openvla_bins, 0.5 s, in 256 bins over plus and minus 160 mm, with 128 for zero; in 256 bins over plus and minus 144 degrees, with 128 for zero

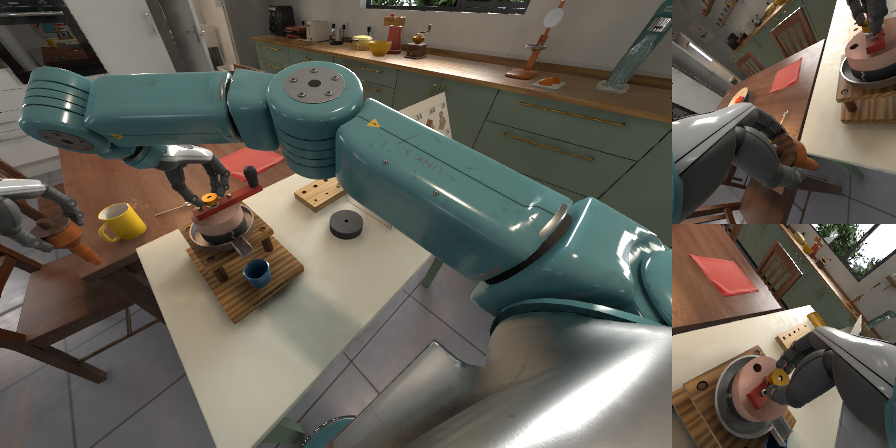R -266 -60 464, -1 70 71, 46 -63 62, 28, tips 15 25 124, 21 67 125, 4 68 125. L -502 13 408, 0 70 71, 2 71 -70, 46, tips 15 -14 124, 21 -74 125, 4 -76 125. Base. Camera 493, 0 -70 -71

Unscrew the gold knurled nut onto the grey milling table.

128 130 127 128 96 95 22 128 132 127 128 125 127 128 125 128 128 128 128 128 128 128 82 128 128 128 128 128 128 128 128 128 128 128 128
